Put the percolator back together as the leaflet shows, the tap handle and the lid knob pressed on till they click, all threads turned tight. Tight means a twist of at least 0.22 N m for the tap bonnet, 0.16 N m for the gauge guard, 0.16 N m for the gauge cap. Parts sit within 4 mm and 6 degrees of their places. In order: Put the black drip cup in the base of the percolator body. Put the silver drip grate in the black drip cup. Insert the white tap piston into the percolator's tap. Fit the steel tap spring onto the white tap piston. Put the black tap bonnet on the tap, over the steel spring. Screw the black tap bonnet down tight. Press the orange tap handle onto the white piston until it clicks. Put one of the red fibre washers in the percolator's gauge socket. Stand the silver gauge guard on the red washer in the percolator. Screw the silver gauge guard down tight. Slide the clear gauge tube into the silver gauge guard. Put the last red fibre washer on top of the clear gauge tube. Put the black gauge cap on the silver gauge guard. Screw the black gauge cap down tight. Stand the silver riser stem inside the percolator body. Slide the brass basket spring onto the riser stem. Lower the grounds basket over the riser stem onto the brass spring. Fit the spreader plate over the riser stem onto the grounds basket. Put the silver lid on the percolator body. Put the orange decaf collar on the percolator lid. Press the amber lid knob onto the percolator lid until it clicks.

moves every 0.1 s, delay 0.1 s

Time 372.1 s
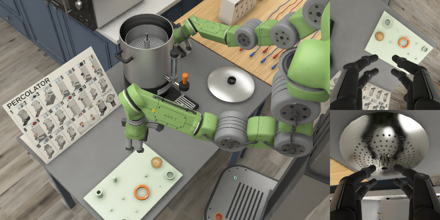C554 R519805587468581549416500446040t519472646i518528647m482528647r482472646e590724508 L482761406500600500479500402030t518523646i518477647m482477647r482523646e556714389

hold
hold
hold
Rt500504500i500495500m500495500r500504500
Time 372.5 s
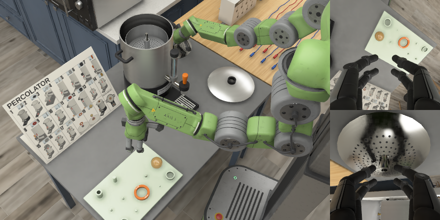C554 R518806588468581549416500446040t519472646i518528647m482528647r482472646e590724508 L482761406500600500479500402030t518523646i518477647m482477647r482523646e556714389

R501499499
Rt500504500i500495500m500495500r500504500
Rt500504500i500495500m500495500r500504500
Rt500504500i500495500m500495500r500504500
